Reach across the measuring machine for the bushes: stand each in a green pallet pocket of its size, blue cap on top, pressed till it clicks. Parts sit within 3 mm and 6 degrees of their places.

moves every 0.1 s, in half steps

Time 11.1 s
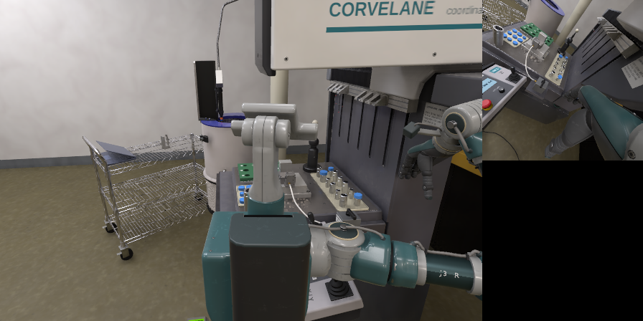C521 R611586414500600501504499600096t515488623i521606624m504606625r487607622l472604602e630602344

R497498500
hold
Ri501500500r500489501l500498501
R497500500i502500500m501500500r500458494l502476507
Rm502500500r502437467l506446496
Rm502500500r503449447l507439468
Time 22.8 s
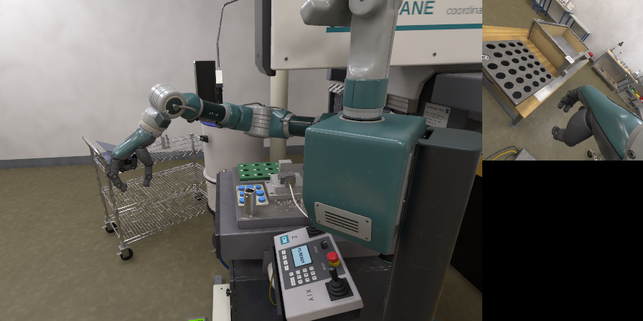C521 R431577403500600499406500467037t515520624i524573625m506573625r490540566l479539560e512555465

B497496575
B497496568
B497497558
B497497546
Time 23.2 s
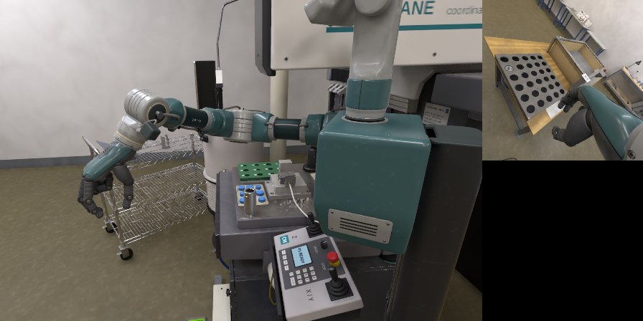C521 R430577376500600500414500449037t515520624i524573625m506573625r490540566l479539560e497555452

B498498531
B499499515
hold
hold
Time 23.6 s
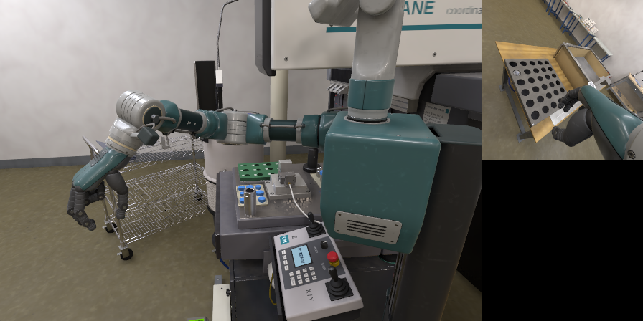C521 R431577368500600500417500444037t515520624i524573625m506573625r490540566l479539560e494555448

hold
hold
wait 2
R502498497
R502496494496502499500
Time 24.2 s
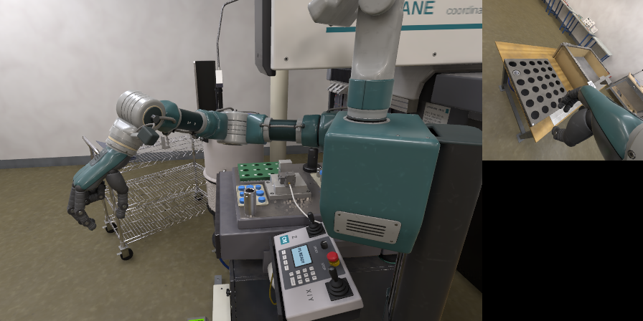C521 R431577368500600499417500444037t515520624i524573625m506573625r490540566l479539560e494555448

R501494488491506498500e502496504
R504494482486508499500e502492507
R504490478483510499500e502490507
R504486475480514497500e499490507
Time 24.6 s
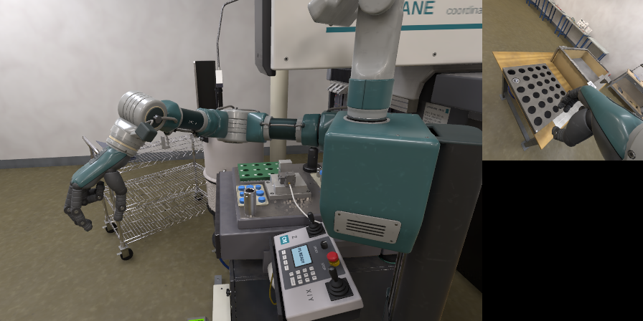C521 R431575365501599489414495450037t515520624i524573625m506573625r490540566l479539560e494554449

R505482471475516496500e502488507
R507480468469516494500e503488510
R510478465466518491500
R510474465461520488500
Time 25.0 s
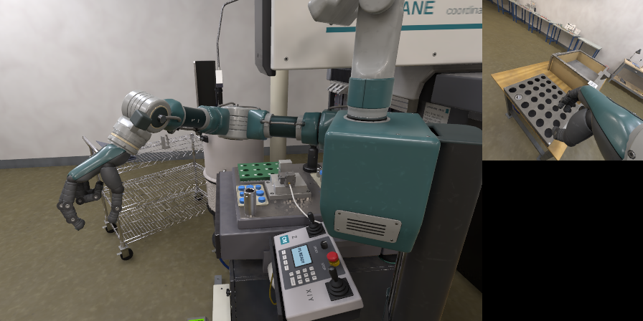C521 R432571358503595468408490462037t515520624i524573625m506573625r490540566l479539560e495552451

R512472461458522485500
R514468460454522481500
R516462460450522479500
R517460462447522474500
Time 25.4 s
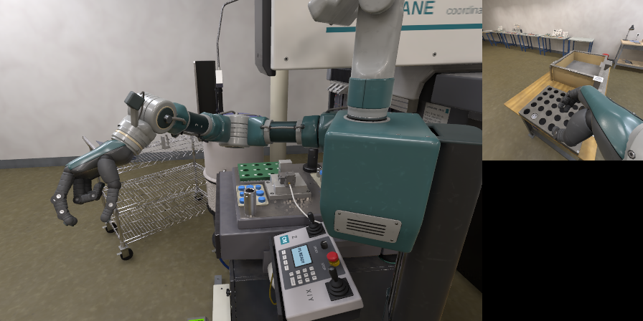C521 R435563349507578438402493480037t515520624i524573625m506573625r490540566l479539560e495558451

R519456466443522468500
R519454469442522464500
R521450473440520460500e514418547
R520446478438520456500e533296569
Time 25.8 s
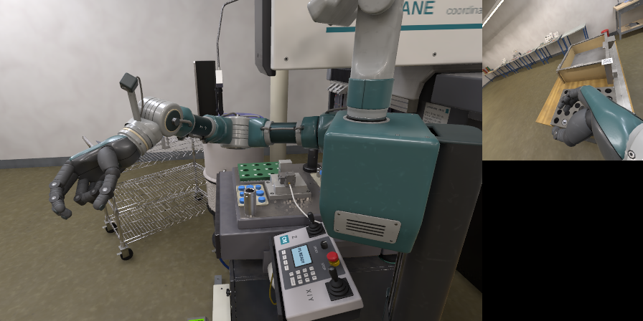C521 R439553341512544411401513493037t515520624i523573625m506573625r490540566l479539560e496560453

R517440495436520452500e536316554
R517442501434518445500e527416527
R515444504432514441500e518468519
R510442510433512440500e518470516
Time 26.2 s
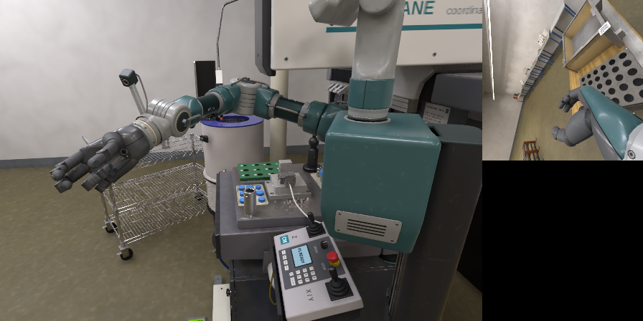C521 R442539341508494401412546490038t515520624i523573625m506573625r490540566l479539560e502534461

R509444517431510439500
R510446523433508437500
R509448530431504436500e520482520
R508494493497500500500
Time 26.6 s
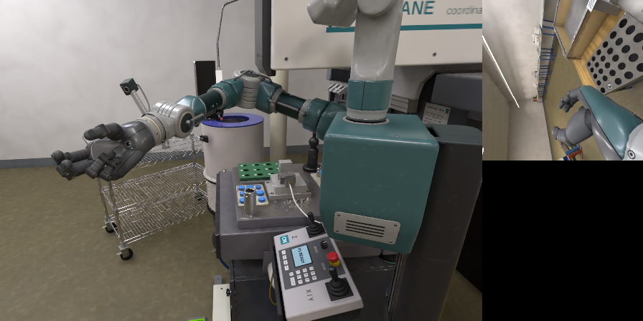C521 R441533344502470405422559480038t515520624i523573625m506573625r490540566l479539560e505528463

R507498495
hold
R508496493500500500500
hold
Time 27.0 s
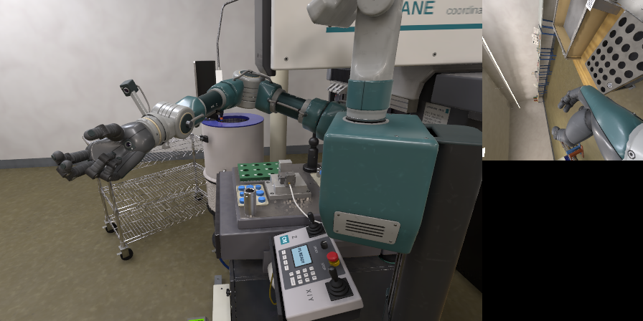C521 R441533344501469405423560479038t515520624i523573625m506573625r490540566l479539560e505528463

R507502495
R507502495
hold
R505500497500500500500
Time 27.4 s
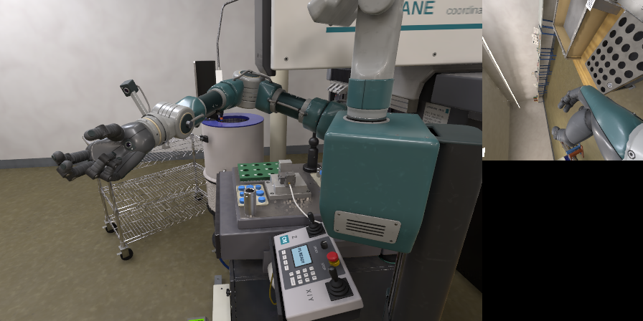C521 R441533344501469405423560479038t515520624i523573625m506573625r490540566l479539560e505529463

hold
Re496522505
Re494522501
hold
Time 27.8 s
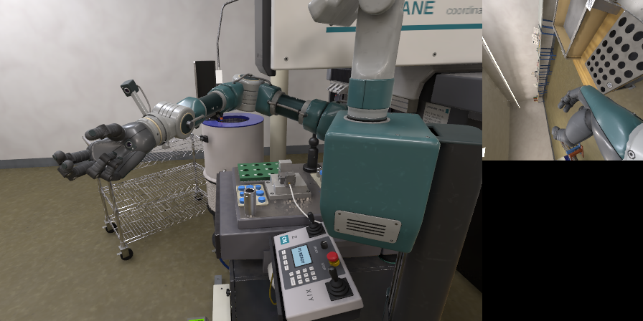C521 R441533344501469405423560479038t515520624i523573625m506573625r490540566l479539560e504531464

hold
hold
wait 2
Re493538505
R505500494e488570506
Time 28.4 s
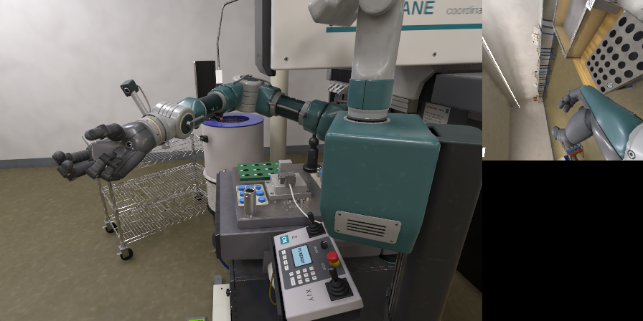C521 R442533344502469405423560479038t515520624i523573625m506573625r490540566l479539560e504534464

Re486594505
Re485598493
hold
hold
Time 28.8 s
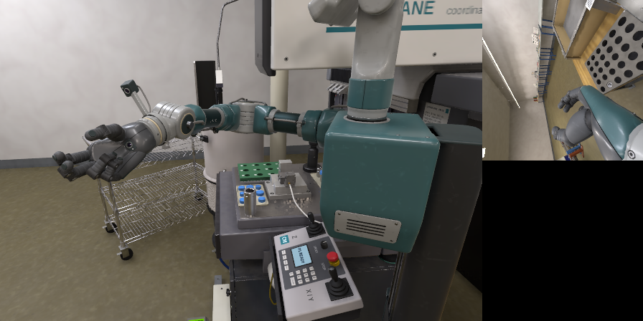C521 R442533344501469405423560480038t515520624i523573625m506573625r490540566l479539560e501550463

hold
hold
hold
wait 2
R496488512492502494500
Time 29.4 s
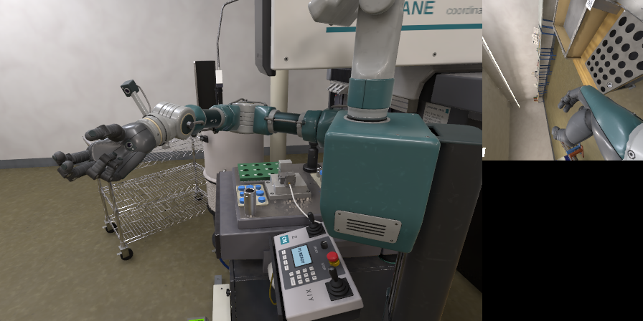C521 R442533344501469405423560479038t515520624i523573625m506573625r490540566l479539560e501550464

R491478528485504486500
R484468546479506478500
R482464555476506476500
R479462562473506473500
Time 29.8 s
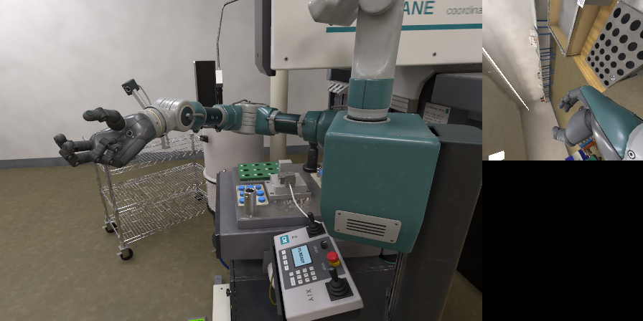C521 R438527352493457410430567473038t515520624i523573625m506573625r490540566l479539560e504552468

R479464565471504475500
R480466568470504474500
R480468571469504475500
R483468573470504477500
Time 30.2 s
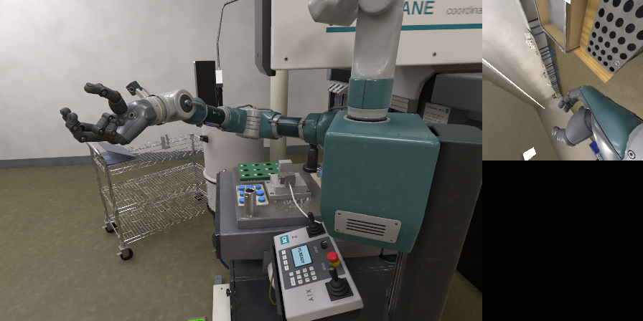C521 R433519367482442421442571461038t515520624i523573625m506573625r490540566l479539560e508558473

R485470577469504478500
R486470580469504478500
R486472583468502480500
R486474586466502478500
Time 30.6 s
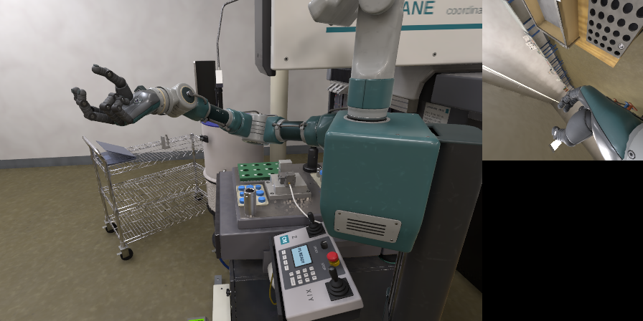C521 R430513385470430436452570446038t515520624i523573625m506573625r490540566l479539560e513565477

R488476587465502480500
R490476591466504481500
R493478593465502483500
R495480598465502483500
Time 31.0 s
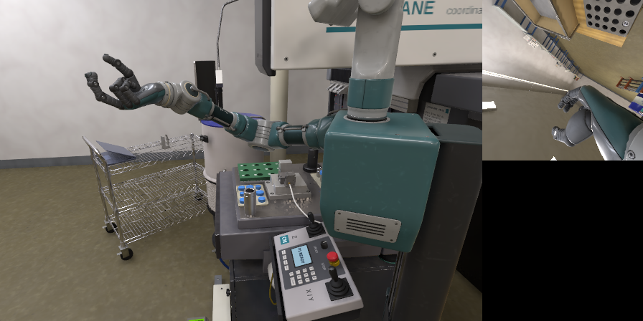C521 R427508405458421455460561431038t515520624i523573625m506573625r490540566l479539560e519571481

R495484598464502484500
R496482599464504487500
R498484600464504487500
R501486602464504487500
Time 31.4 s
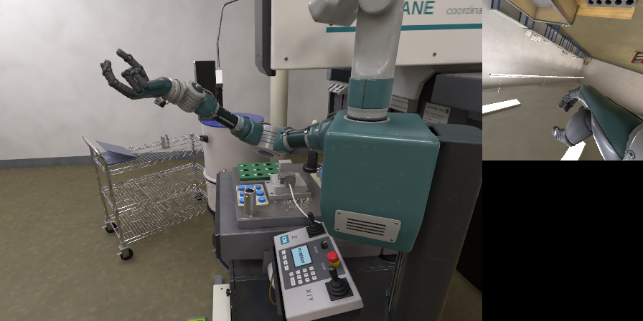C521 R426504427449417476465546418038t515520624i523573625m506573625r490540566l479539560e524577483

R503488604463504489500
R504492602463504489500
R505492601463506492500
R508494600463506492500
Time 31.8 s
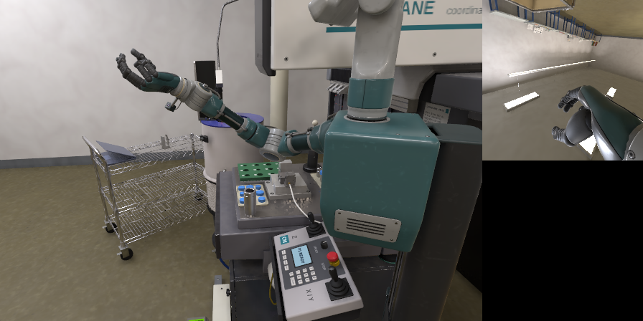C521 R426503450442418499465526410038t515520624i523573625m506573625r490540566l479539560e530581485

R508496600463506492500
R511498603465506493500
R512502601464506494500
R514504602464508494500
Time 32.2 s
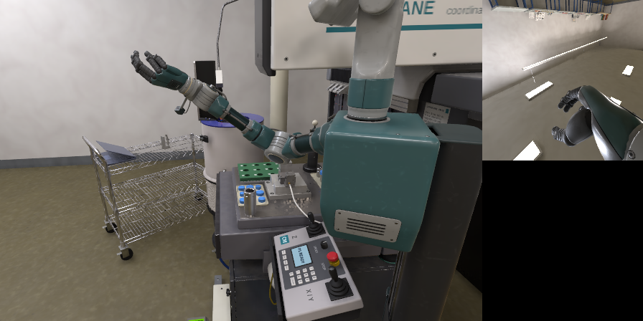C521 R428503472439424521463504407038t515520624i523573625m506573625r490540566l479539560e535584487

R512506601462508493500
R515508601462508496500
R517510592464508497500
R513508558477506497500
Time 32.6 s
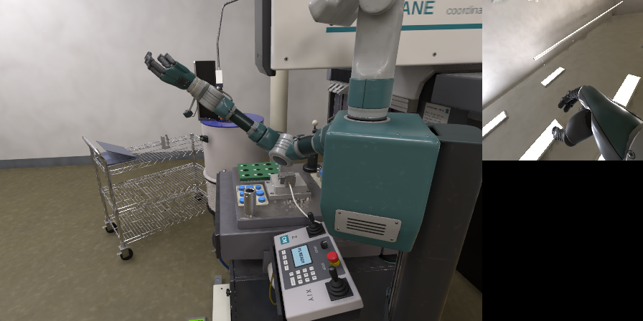C521 R430505494438434543458482411038t515520624i523573625m506573625r490540566l479539560e539587488

R507502521
hold
hold
hold
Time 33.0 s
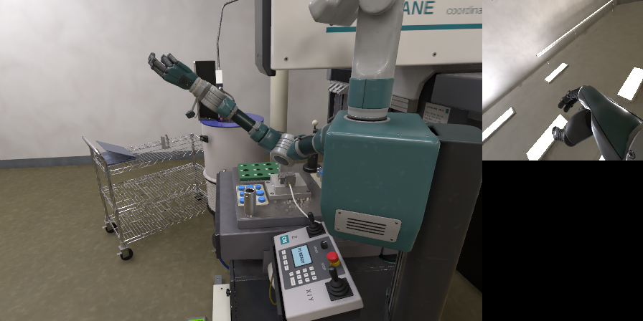C521 R431506497438437546457479412038t515520624i523573625m506573625r490540566l479539560e540587488

hold
hold
R502496494
hold
R502496494
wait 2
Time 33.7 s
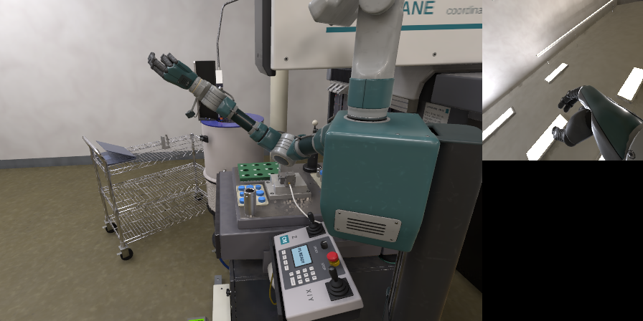C521 R431505497438437546457479412038t515520624i523573625m506573625r490540566l479539560e540587488

R510506536486502499500
R516514576470506497500
R523522600462510496500
R523524597462510496500
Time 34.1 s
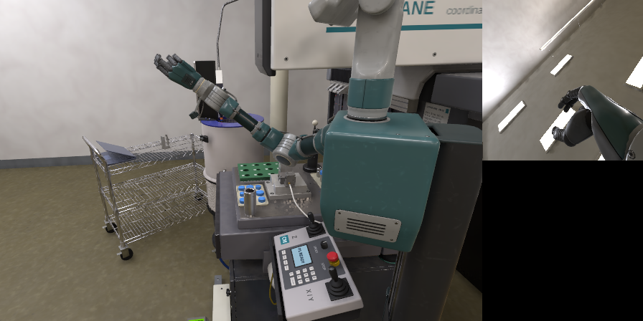C521 R434508510438446558453466418038t515520624i523573625m506573625r490540566l479539560e543587489

R522528591461510498500
R523530587461510498500
R526534584461510498500
R527534582462510496500
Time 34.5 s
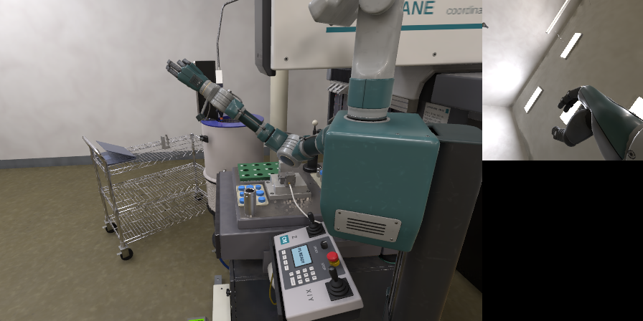C521 R438516530442465574448446434038t515520624i524573625m506573625r490540566l479539560e547588490

R527538579462512496500
R528542575462512496500
R527546569463512499500
R529544566463512499500
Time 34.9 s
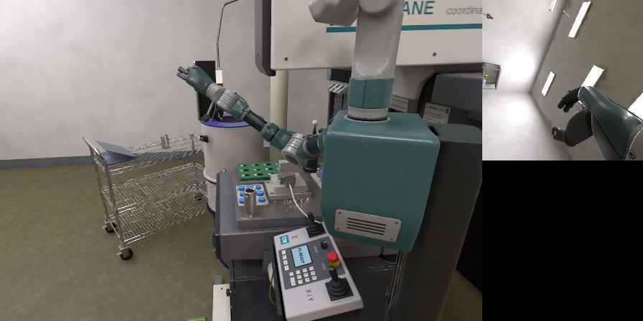C521 R444525546447488584442433454038t515520624i523573625m506573625r490540566l479539560e551588492

R529548563463512499500
R530550559464512497500
R529554553462512496500
R532554550461514498500
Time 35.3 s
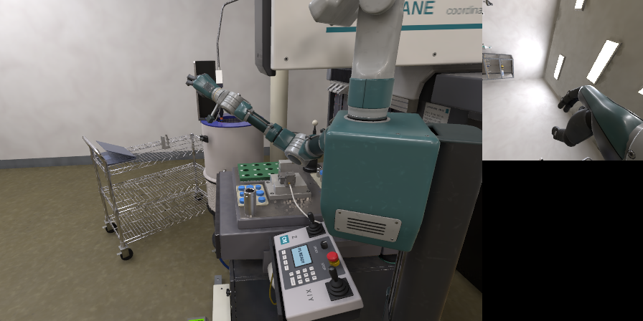C521 R450537560454511588439424478038t515520624i524573625m506573625r490540566l479539560e554588493

R533556546463514499500
R532558540464514497500
R533558536464514497500
R535560533464514497500
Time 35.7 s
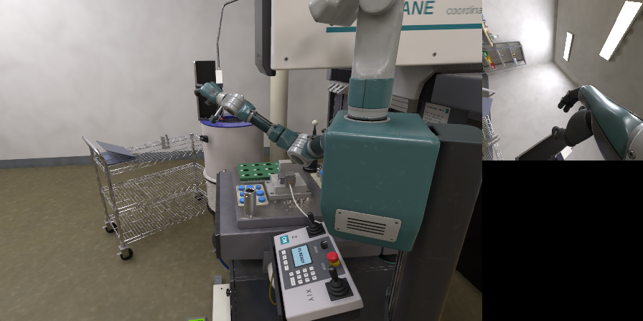C521 R456550569463535586437423504038t515520624i524573625m506573625r490540566l479539560e556589493

R536562528464514497500
R537562524464514497500
R538560517463514499500
R539560512464516497500
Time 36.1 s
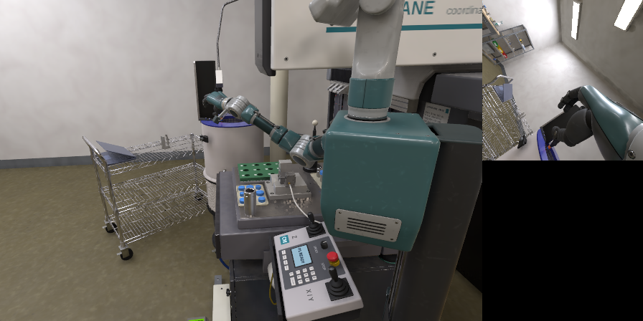C521 R464564574471556577437428529038t515520624i523573625m506573625r490540566l479539560e559590493

R539560508464516497500
R539560502464516497500
R541558499464516497500
R543558493465518496500
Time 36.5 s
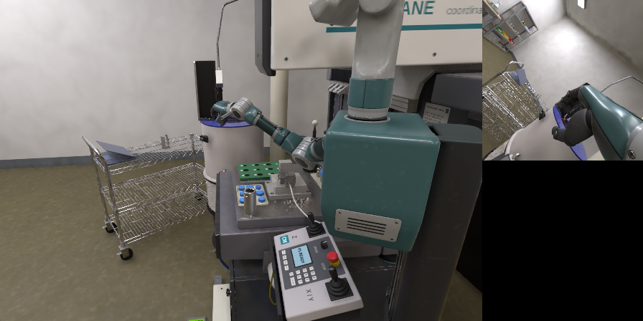C521 R472577575479575563441439553038t515520624i524573625m506573625r490540566l479539560e561592492

R544556489465518496500
R545554485465518496500
R546552480464520497500
R548550477466520498500
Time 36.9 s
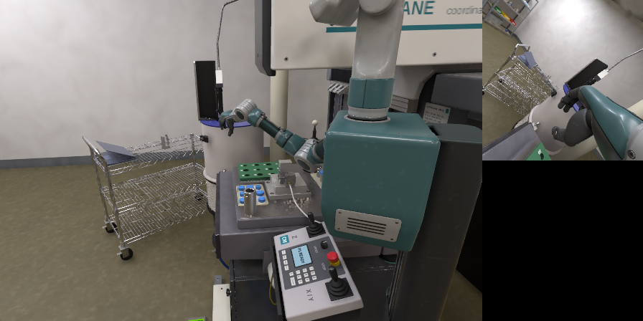C521 R481589572488589545448456573038t515520624i524573625m506573625r490540566l479539560e563594491

R549546473467520497500e516506500
R553542468468520495500
R557538463468522495500
R558538459465522496500
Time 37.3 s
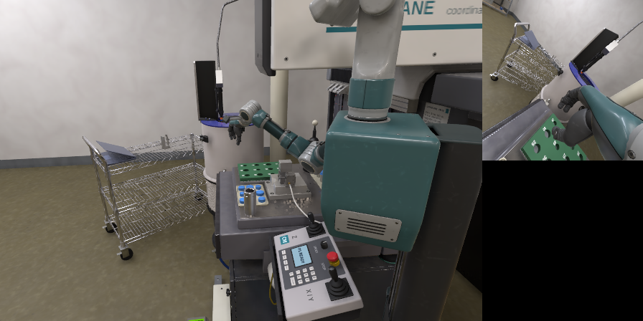C521 R492599566494597525459475588038t515520624i524573625m506573625r490540566l479539560e567596491

R561530454468522495500
R562524450470522497500
R556516455475520496500
R543510465481516495500
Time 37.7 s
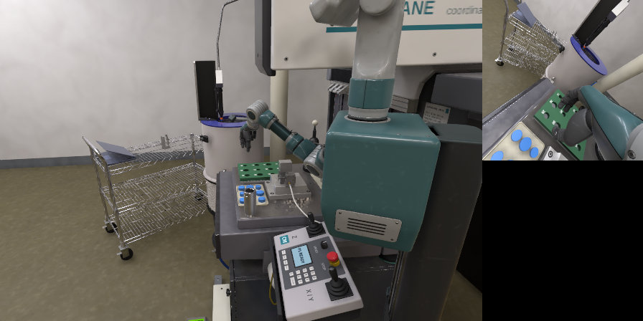C521 R504605556498600505472495596038t515520624i524573625m506573625r490540566l479539560e572599489

R524504479490510497500
hold
hold
hold
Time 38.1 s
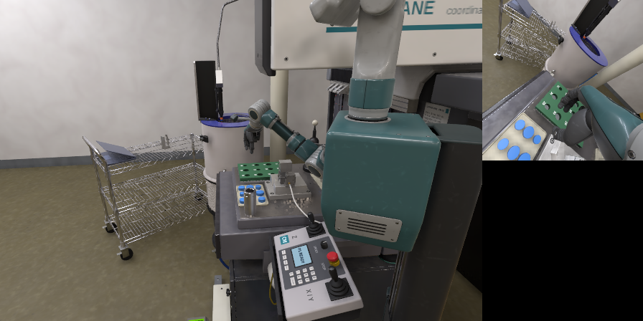C521 R507606554500600500477500597038t515520624i524573625m506573625r490540566l479539560e572600489

hold
R511500509
R524502521500504500500
R546506541500508500500
